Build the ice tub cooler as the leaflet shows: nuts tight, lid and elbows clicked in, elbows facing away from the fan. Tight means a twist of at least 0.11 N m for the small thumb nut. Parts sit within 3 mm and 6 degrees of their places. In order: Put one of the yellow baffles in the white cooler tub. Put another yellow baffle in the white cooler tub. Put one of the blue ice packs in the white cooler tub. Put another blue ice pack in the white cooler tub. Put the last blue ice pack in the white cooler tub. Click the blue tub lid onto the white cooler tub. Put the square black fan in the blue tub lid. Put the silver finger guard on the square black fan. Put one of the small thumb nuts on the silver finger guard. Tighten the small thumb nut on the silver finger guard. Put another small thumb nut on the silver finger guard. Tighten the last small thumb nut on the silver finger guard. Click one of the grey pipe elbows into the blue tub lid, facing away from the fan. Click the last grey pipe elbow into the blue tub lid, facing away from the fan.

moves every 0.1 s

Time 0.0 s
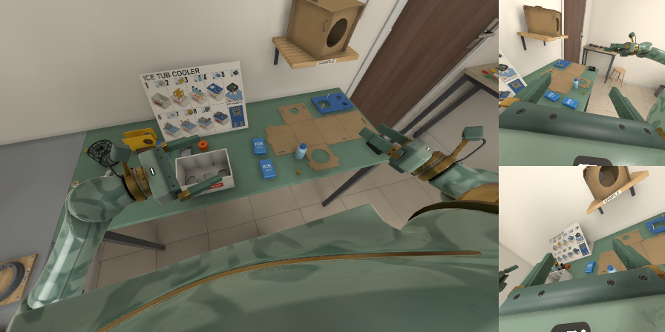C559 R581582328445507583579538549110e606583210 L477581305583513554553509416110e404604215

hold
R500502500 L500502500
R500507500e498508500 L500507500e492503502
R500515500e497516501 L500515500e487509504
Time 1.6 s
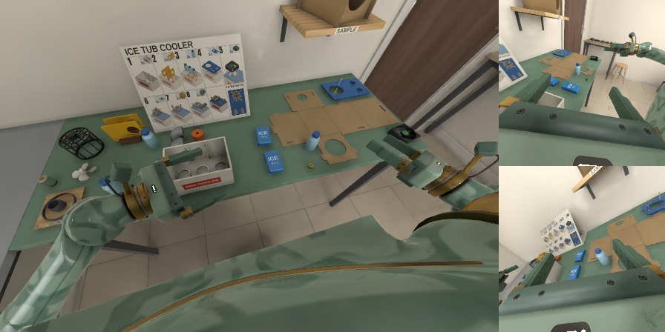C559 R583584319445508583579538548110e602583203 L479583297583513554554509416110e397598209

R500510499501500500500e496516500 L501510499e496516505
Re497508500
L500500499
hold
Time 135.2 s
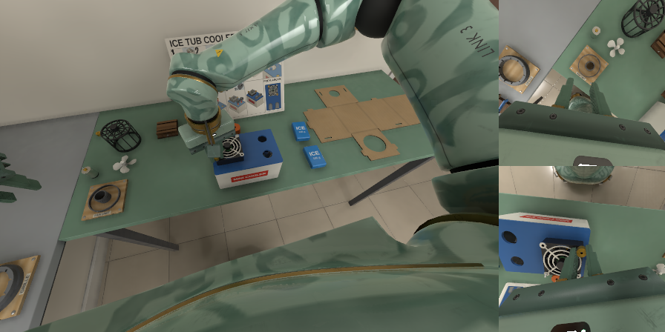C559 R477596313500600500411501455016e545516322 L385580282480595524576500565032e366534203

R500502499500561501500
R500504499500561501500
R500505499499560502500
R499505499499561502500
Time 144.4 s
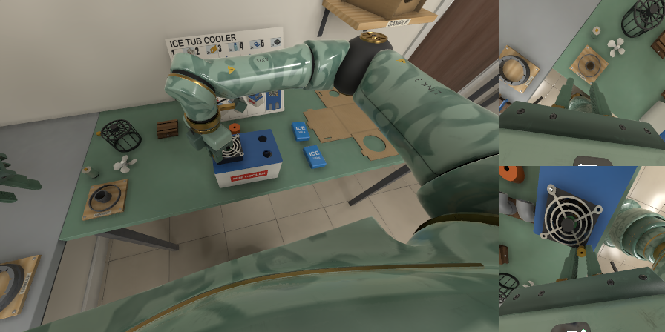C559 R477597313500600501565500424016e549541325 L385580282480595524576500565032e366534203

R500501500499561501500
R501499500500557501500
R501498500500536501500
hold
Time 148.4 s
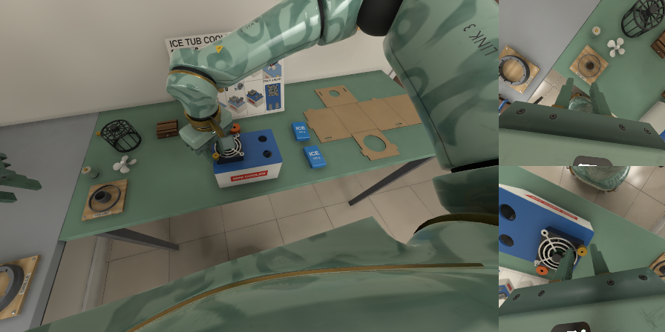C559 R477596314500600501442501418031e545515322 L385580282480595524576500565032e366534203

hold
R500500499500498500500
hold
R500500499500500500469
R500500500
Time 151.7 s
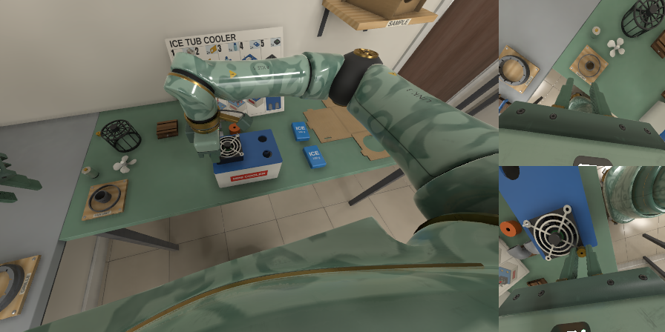C559 R477597313501600500505500400016e548547325 L385580282480595524576500565032e366534203

R500499499500514501500
R500499499500503501500
hold
R500499500500496500515
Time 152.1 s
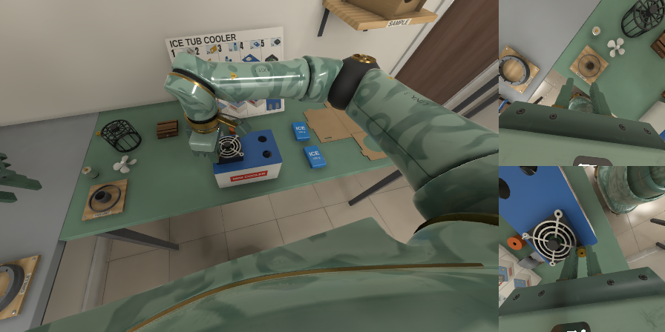C559 R477597313500600500492500400016e549548324 L385580282480595524576500565032e366534203

R500496500500476500500e500495501
R500495500501454499500
R500496499501442499500
R500498499500439499500
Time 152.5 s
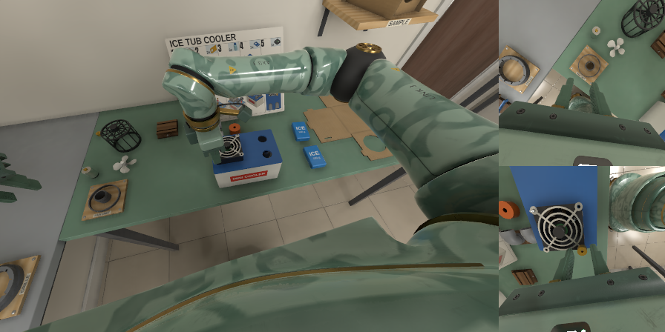C559 R477595313500600501547500411031e548543325 L385580282480595524576500565032e366534203

R501499500500439499500
R501500500501440499500
R500500499501440499500
R500499499500440499500
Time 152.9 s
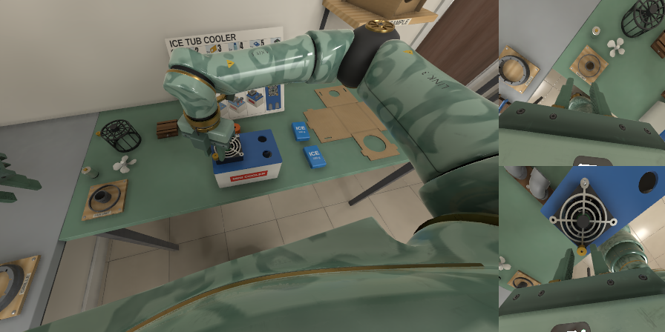C559 R477595313500600501598500481031e548536325 L385580282480595524576500565032e366534203

R500499500500440499500
R500500500501440499500
R500500500501440499500
R500499500501439499500
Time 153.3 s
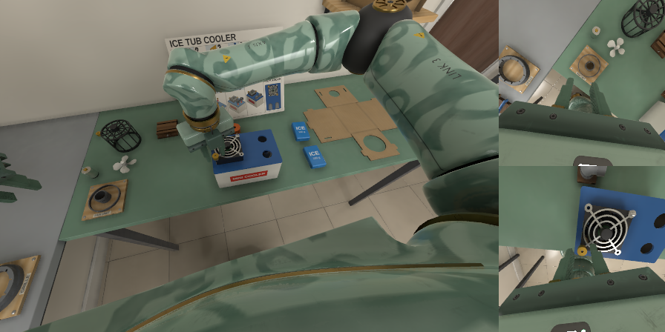C559 R477595313500600501584499555031e548529325 L385580282480595524576500565032e366534203

R501499500500439499500
R501500500500439499500
R500500500500440499500
R500499500500440499500e500493499
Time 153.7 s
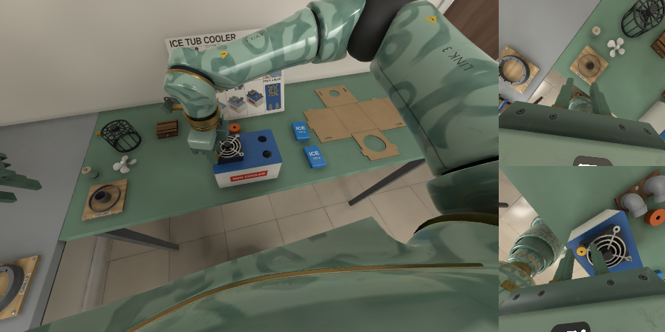C559 R477595314501600500499500600031e547524324 L385580282480595524576500565032e366534203

R500499499500440499500
R500500500501440500500
R501500500501440500500
R501500499500440499500
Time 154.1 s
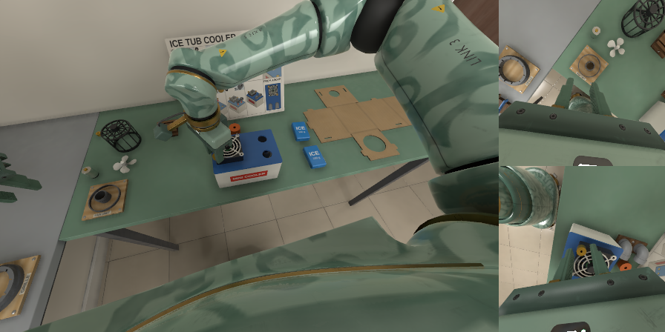C559 R477595314500600501422499563031e547521324 L385580282480595524576500565032e366534203

R500500499500439499500
R500501500501444499500
R500501500501464499500
hold
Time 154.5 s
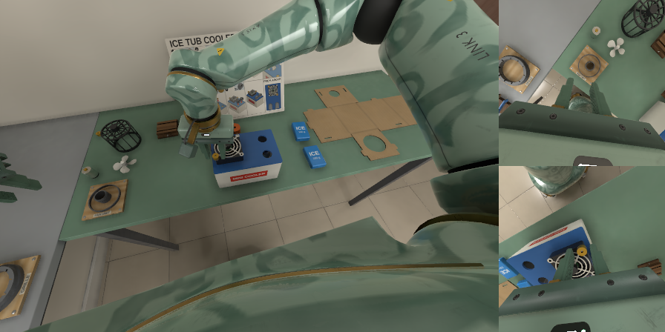C559 R477596314500600501400500493031e545518323 L385580282480595524576500565032e366534203

R500500500
hold
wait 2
R501500499
R501501499
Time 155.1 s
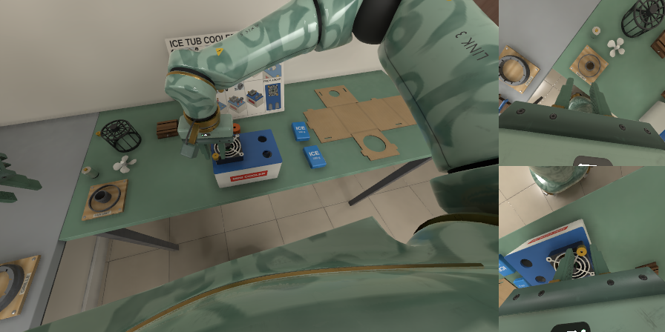C559 R477596314501600501400501492031e545518323 L385580282480595524576500565032e366534203

hold
hold
hold
R500500500500499500469
R500500501500503500500
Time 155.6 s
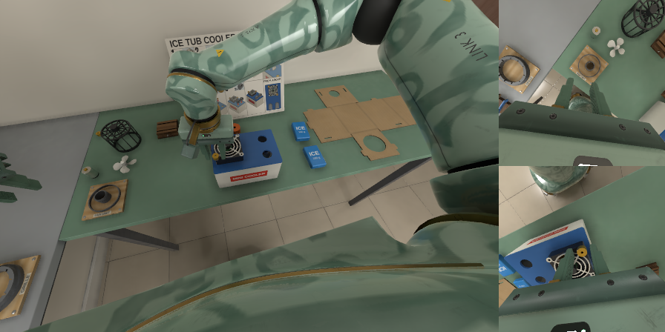C559 R477596314501600501400501492023e545518323 L385580282480595524576500565032e366534203

R500500501500524501500
R500500501499547501500
R500500500499558501500
R500501500500560501500
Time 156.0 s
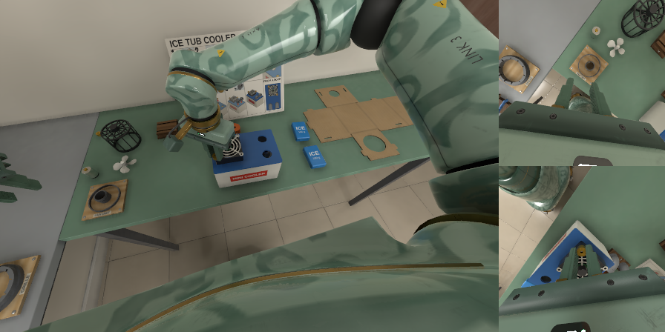C559 R477596314501600500411501546016e546520323 L385580282480595524576500565032e366534203

R500503499500560501500
R500505500500560502500
R500506500500561502500
R499506500499560501500
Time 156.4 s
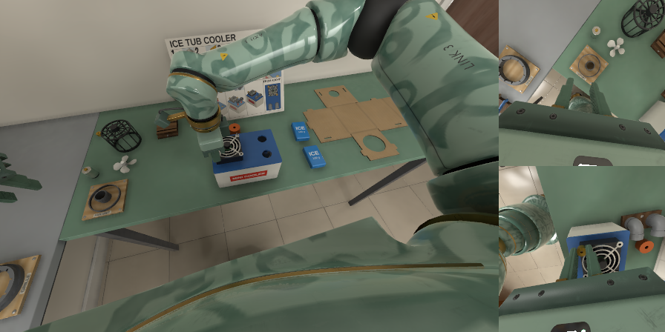C559 R477596314500600501479499598016e547524325 L385580282480595524576500565032e366534203

R499506500499560501500e501517502
R499506500500560501500e502519502
R500506501500560501500
R500505501499560501500
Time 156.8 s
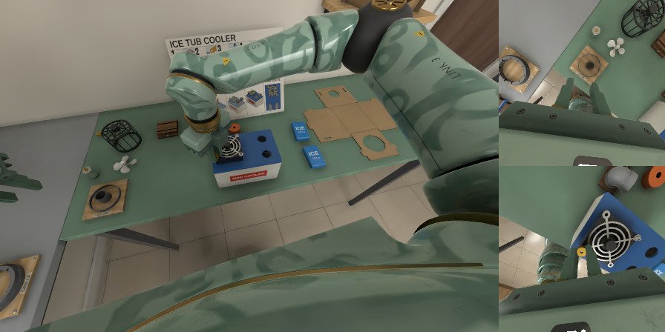C559 R477597314500600500562499578016e548530325 L385580282480595524576500565032e366534203

R500505501499560501500
R500505501500560501500
R500505501500560501500
R500505501500560501500
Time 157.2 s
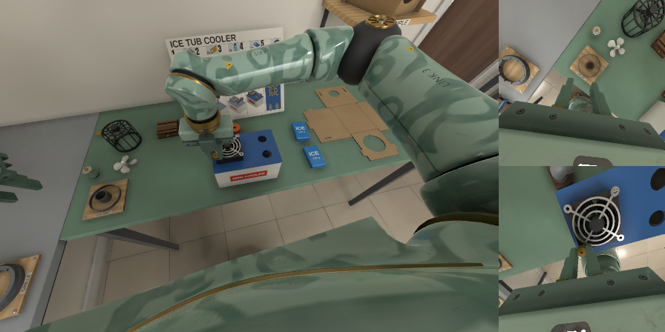C559 R477597314501600501600499502016e548536326 L385580282480595524576500565032e366534203

R500505501499561502500
R501505501499561502500
R501505501499561501500
R501505501499560501500
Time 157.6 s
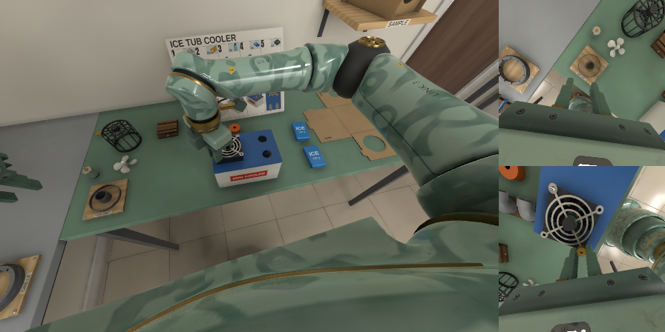C559 R477597314500600500566500424016e549543325 L385580282480595524576500565032e366534203

R501505500500561501500
R500500500500488500500
hold
R500499500
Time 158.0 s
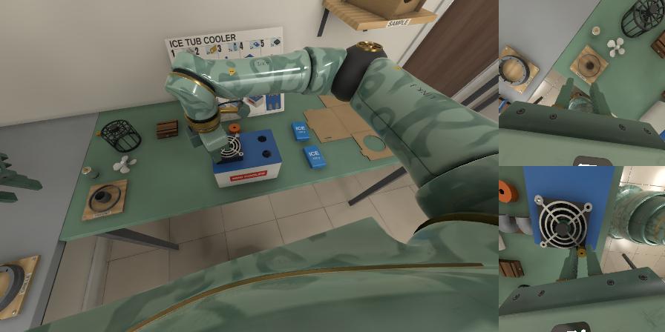C559 R477597314500600500557500418016e549543325 L385580282480595524576500565032e366534203

hold
hold
R500501499500507500500
R500504499500512500500
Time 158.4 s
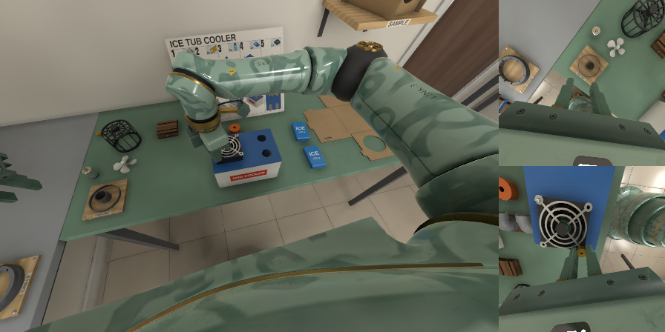C559 R477597314500600500554500416016e549543325 L385580282480595524576500565032e366534203

R501504500500510500500
R501504500
hold
hold
R501503500500501500500
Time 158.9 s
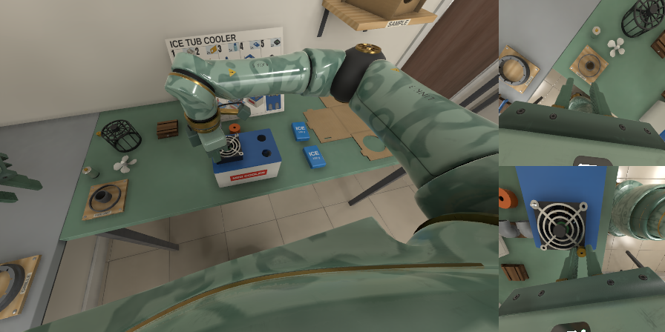C559 R477597314500600500548500412016e549544325 L385580282480595524576500565032e366534203

R501502500500500500500
hold
hold
R500500500
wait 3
R501500500500500500514
hold
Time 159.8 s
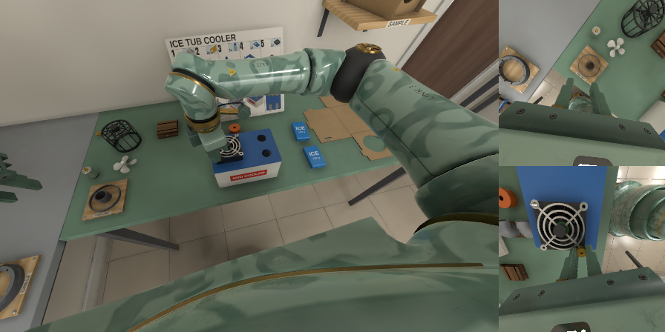C559 R477597314500600500548500412029e549544325 L385580282480595524576500565032e366534203

R501501500
R500501499
hold
hold
hold
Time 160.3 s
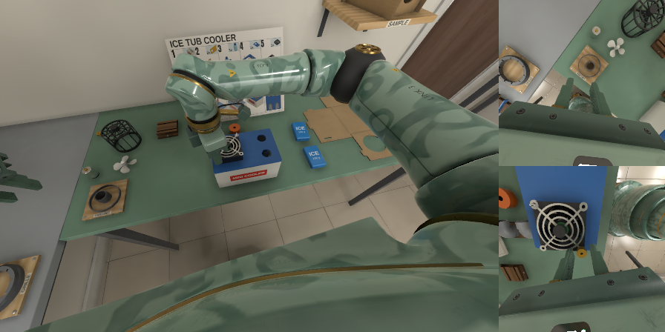C559 R477598314500600500548500412030e549544325 L385580282480595524576500565032e366534203

R503485500501499500500 L493504513500503500504
R508470501501498500500 L484508527501506500500
R523463505502494499500 L476512541501509501500
R539465510503489497500 L472514549502511501500
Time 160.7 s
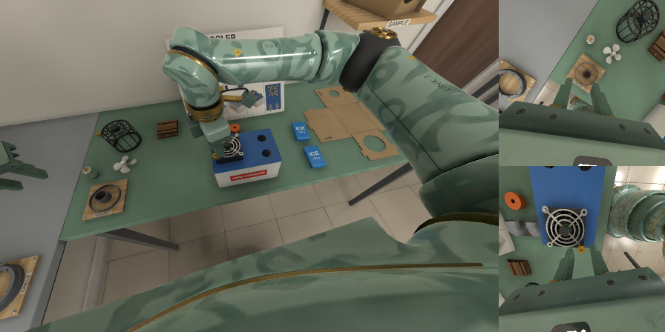C559 R481588315500600502552501414030e553537326 L379583292482595526581500559036e365534209

R552475513504485496500 L470515553502511501500
R559487514505482496500 L469515554503511501500
R562494514505482496500 L468515553503512501500
R563495514505482495500 L468515553503512501500e507504541
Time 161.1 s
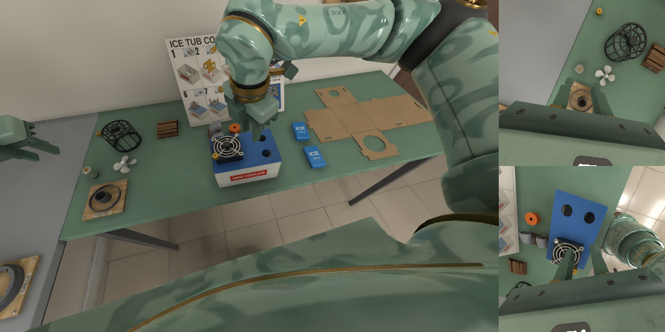C559 R504580321503600509571504430030e575529324 L365590314486594530590499544036e366536225

R562495515506482495500 L469515554503512502500
R562495515506482495500 L470515551503511502500
R562495515505482495500 L478519537502508501500
R562495514505482495500 L487521521502505501500
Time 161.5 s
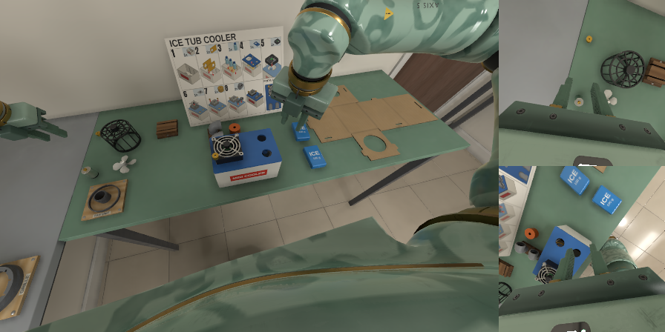C559 R530578327505598518587504451030e600525313 L354597334490594534595499530036e371539243

R562494514506481495500 L494515509
R562494514506482495500
R562495515506482495500
R558498514505483495500
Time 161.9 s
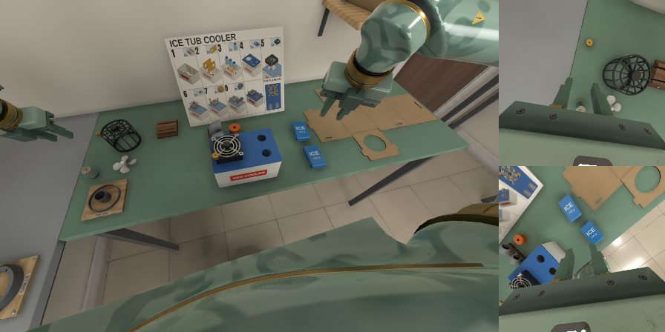C559 R556576334504596527597503476030e622528294 L352601336490593535596500528036e372541246

R543506511504487496500
R527514507502492497500
R513512503
R504505500
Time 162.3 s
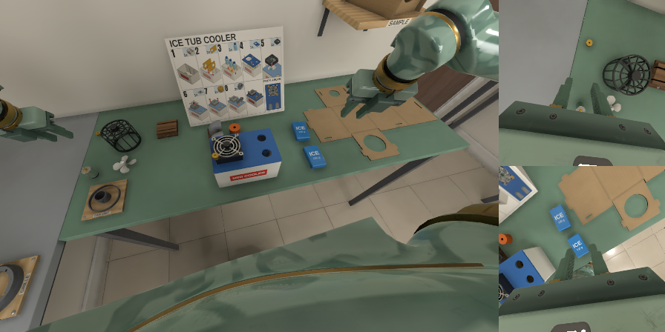C559 R568579337503595531599500490030e629533283 L352601336490593535596500528036e372541246

R500500499501500500500
hold
R501500500
hold
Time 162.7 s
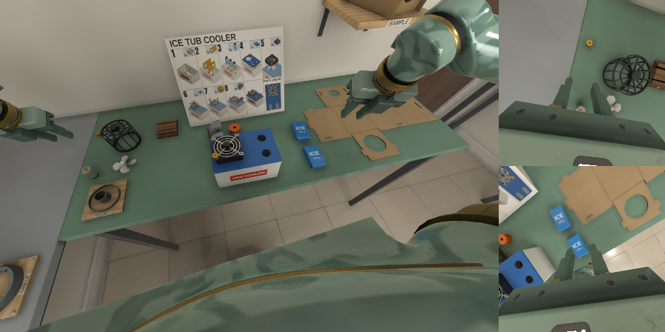C559 R568580337503595531599500490030e629533283 L352601336490593535596500528036e372541246

B502500500
B506500500
B511500500
B515500500
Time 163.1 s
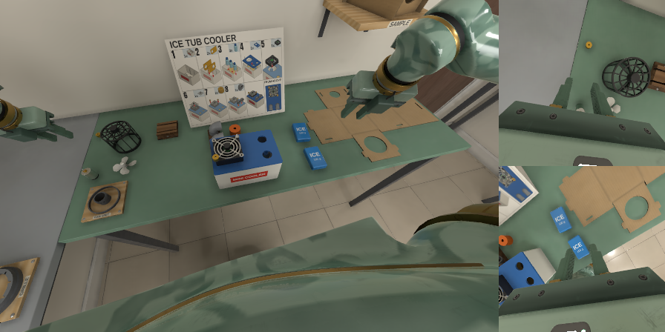C559 R569580338503595531599500490030e629533283 L352601336490593536596500528036e372541246

B519500500
B522500500
B524499500
B525499500
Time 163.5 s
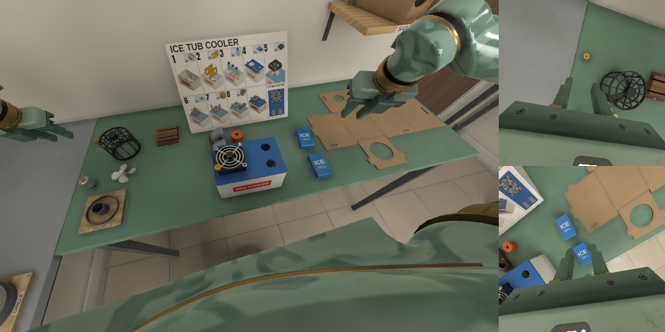C559 R569580337503595531599500490030e629533283 L352601336490593535596500528036e373541246

B526500500
B526500500
B525500500
B522500501
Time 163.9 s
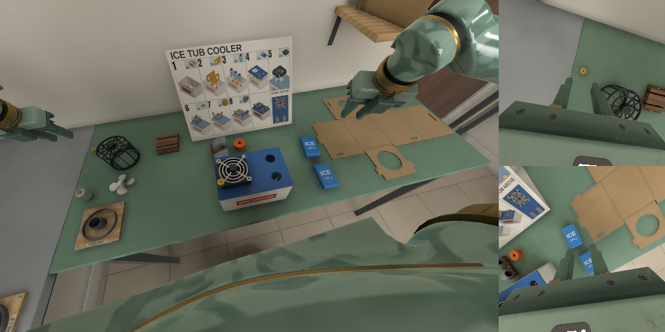C559 R569580337503595531599500490030e629533282 L352601336490593535596500528036e373541246

B520500500
B517499500
B513499500
B508500500
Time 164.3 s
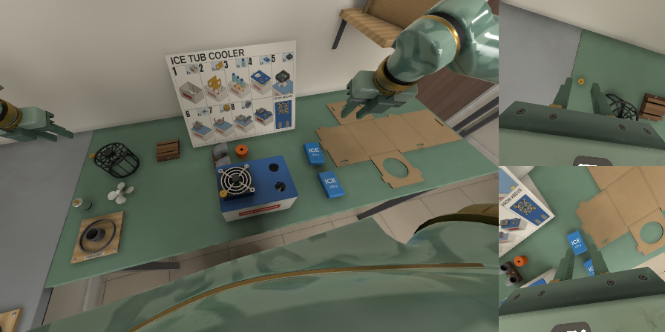C559 R569580337503595531599500490030e629533282 L352601336490593535596500528036e373541245

hold
hold
hold
hold
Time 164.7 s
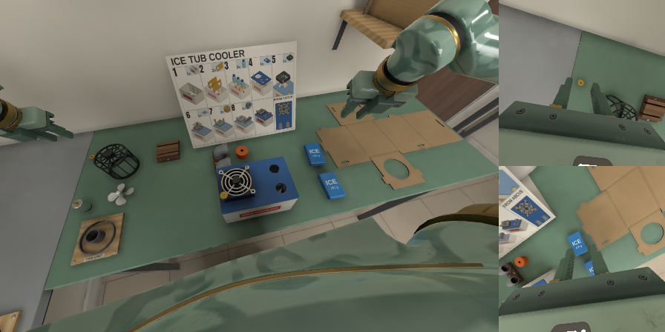C559 R569580337503595531599500490030e629533283 L352601336490593535596500528036e372541246

hold
hold
hold
L502514499
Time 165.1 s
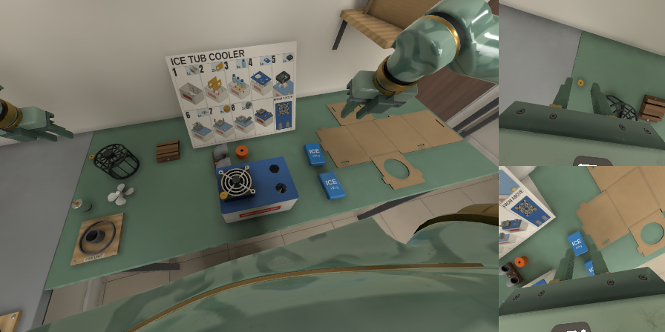C559 R569580337503595531599500490030e629533283 L352602336490593536596500528036e372541246

L504529498
L505536497
L505535498
L504535498
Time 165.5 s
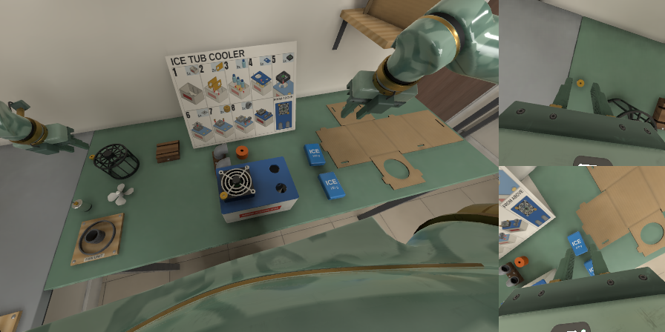C559 R569580337503595531599500490030e629533283 L354617336490593535596500528036e374547246

L502534499
L500529499
L500523500
L500512500
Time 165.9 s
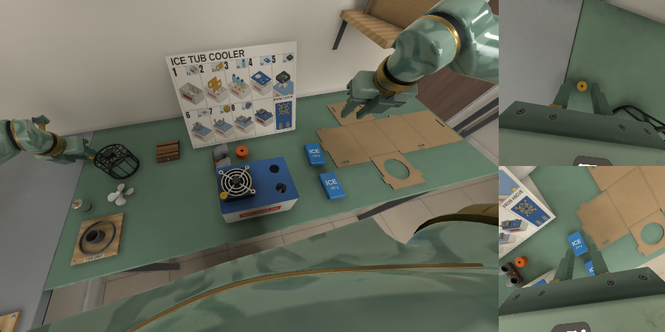C559 R569580337503595531599500490030e629533283 L355629335490593535596500528036e376554249

hold
hold
L500500499500500500464
hold
hold
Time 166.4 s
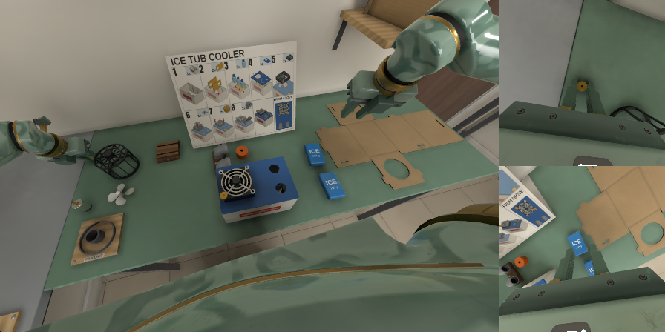C559 R569580337503595531599500490030e629533283 L354629335490593535596500528017e376554249

L500499500
L500496500
L500484500
L501469499
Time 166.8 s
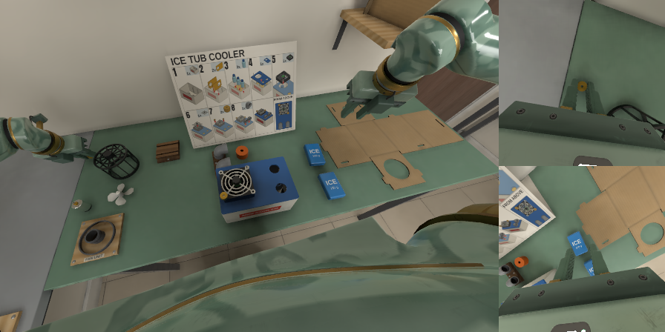C559 R569580337503595531599500490030e629533283 L354625335490593535596500528016e376553248

L502453499
L506444498
L519445496499502500500
L535454492499503500500
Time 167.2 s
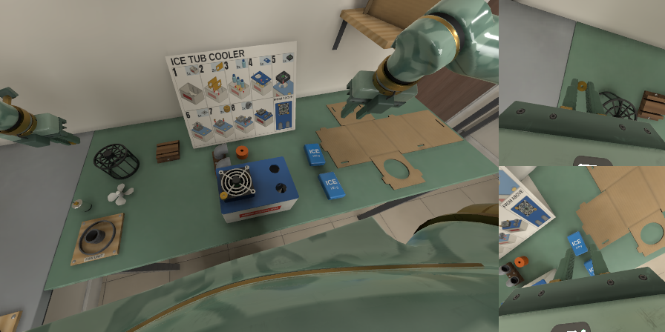C559 R569580337503595531599500490030e629533283 L360603335490593536596500526016e372543244

L549470489499504500500
L558484488500504499500
L562492487499505499500
L562494487499505499500
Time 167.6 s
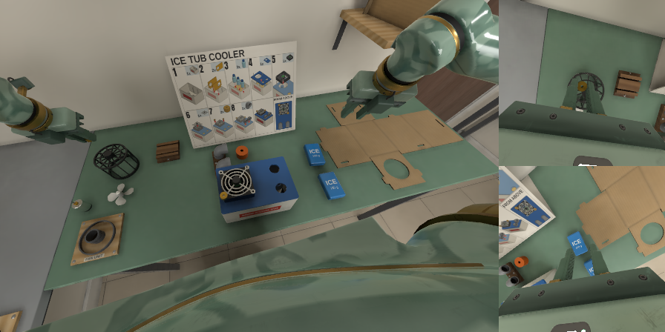C559 R569580337503595531599500490030e629533283 L384596330492593536598500521016e370539239

L563495487499505499500e502494506
L563495486499505499500
L563495486499505500500
L563495487499505500500
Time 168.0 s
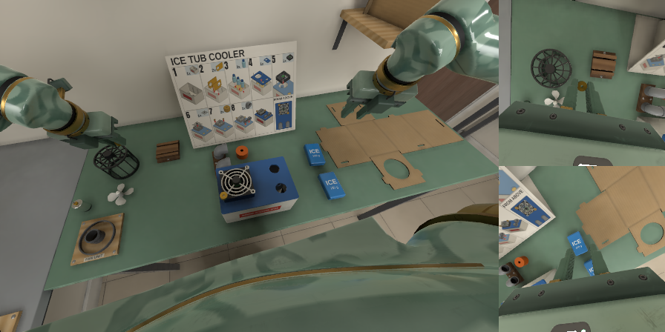C559 R569580337503595531599500490030e629533283 L410593325494593536599500514016e371537244

L563495487500505500500
L562494487500505499500
L561494487499505499500
L561494487499505500500
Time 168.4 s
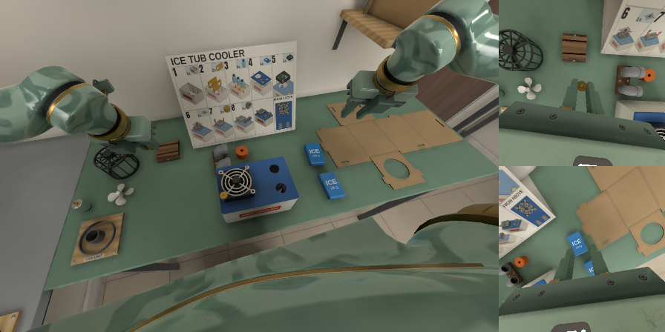C559 R569580337503595531599500490030e629533283 L436591320497593536600500507016e377536255

L561494487500505500500
L561494487500505499500
L561494487499505499500
L561494488499505500500
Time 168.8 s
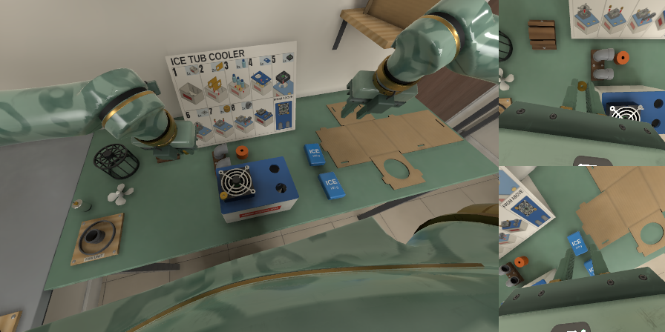C559 R569580337503595531599500490030e629533283 L463589314500593536600500500016e391534271

L561494488500505500500
L561494488500504500500
L561494487500504499500
L557496488500505499500
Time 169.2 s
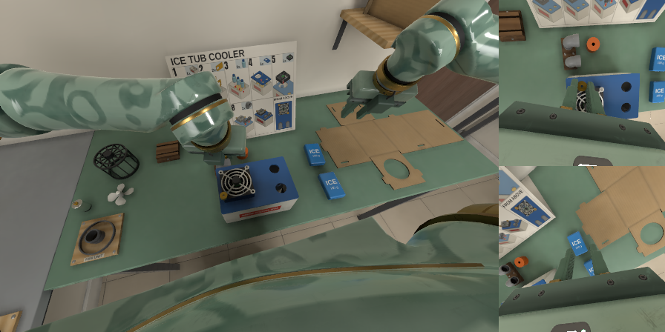C559 R569580337503595531599500490030e629533283 L489586309502593535600500494016e412532285

L543505491
L526514494500502500500
L511512497
hold
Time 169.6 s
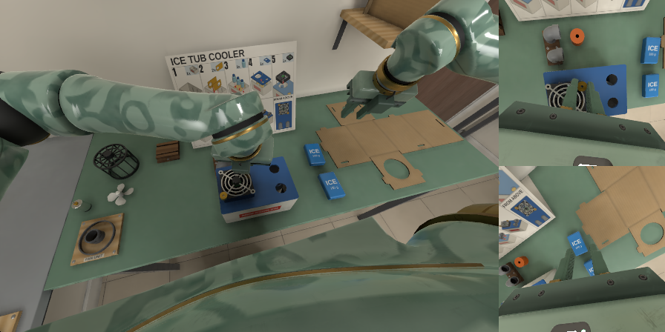C559 R569580337503595531599500490030e629533283 L499590307503594535600500491016e424534289

hold
hold
hold
L500501501501500500500
L501502501501499500500
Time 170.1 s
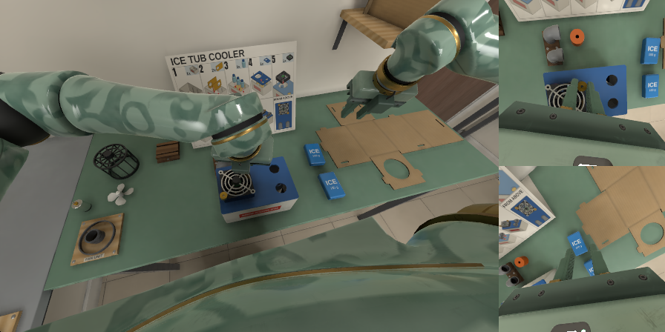C559 R569580337503595531599500490030e629533283 L499591308503593536600500491016e424534289

L502503501
L501504500
L500505499
L500505499
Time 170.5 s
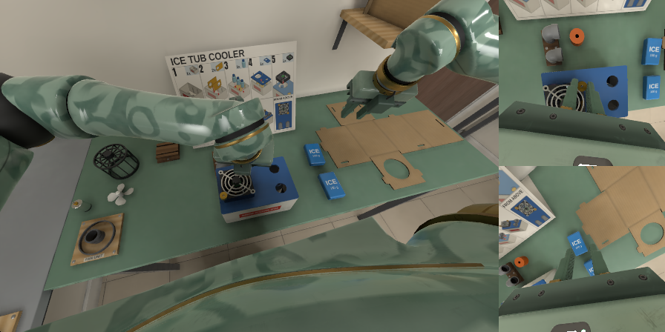C559 R569580337503595531599500490030e629533283 L499593308503593536600500492016e425536289

L500504500
L500504500
L500500500
L500499500
